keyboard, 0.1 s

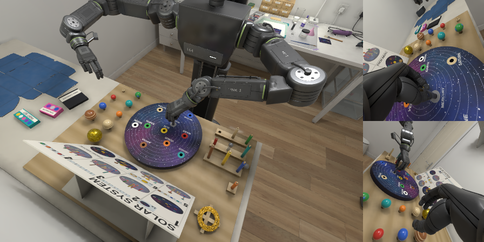R -322 476 602, 19 95 -26, 56 -33 -76, 30, tips 13 18 104, 20 60 105, 5 61 105, -8 34 55, -18 33 50. L 3 570 461, -2 100 0, 98 2 18, 4, tips 13 -31 105, 17 -49 105, 2 -48 106, -8 -33 56, -18 -33 50. Base. Camera 1488, 5 79 61, 100 -6 0

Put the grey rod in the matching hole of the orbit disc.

L> f4 w1 x4
